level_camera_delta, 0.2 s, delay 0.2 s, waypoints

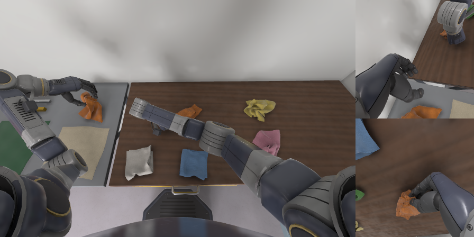R 3 628 384, 85 34 40, -31 94 -15, 0, tips 13 42 124, 22 53 126, 4 55 125, -12 47 122, -28 49 109. L -370 468 391, 19 97 15, -75 25 -61, 40, tips 15 -19 125, 21 -74 126, 4 -75 125, -12 -75 122, -28 -77 109. Base. Head 0 57. Camera 1470, 0 84 54, 100 0 0

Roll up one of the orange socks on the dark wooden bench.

R491503495498503505500t507538478i496474487m500489494r500501499l500500500 L500500500500500500499t500500500i500500500m500501500r500499500l500499500 B499500500
